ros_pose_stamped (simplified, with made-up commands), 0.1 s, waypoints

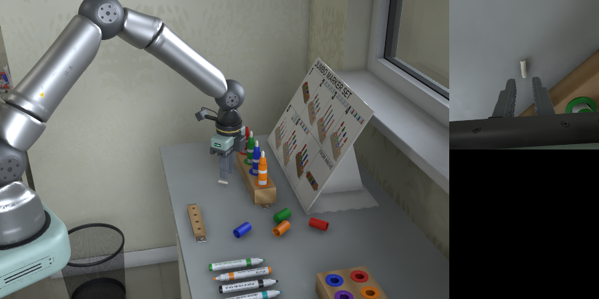R 596 -60 43, -2 6 -100, 93 37 0, 22. Base. Camera -209 -1051 763, 56 69 -46, 77 -64 -2
pose: {position: {x: 0.5958, y: -0.0603, z: 0.0429}, orientation: {x: -0.560, y: -0.828, z: -0.018, w: 0.023}}
gripper: {position: 0.0217}
base: {forward: 0.0000, left: 0.0000, turn_left: 0.000}

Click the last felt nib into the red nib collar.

pose: {position: {x: 0.5958, y: -0.0603, z: 0.0279}, orientation: {x: -0.566, y: -0.824, z: -0.017, w: 0.021}}
gripper: {position: 0.0227}
base: {forward: -0.0001, left: 0.0001, turn_left: 0.000}
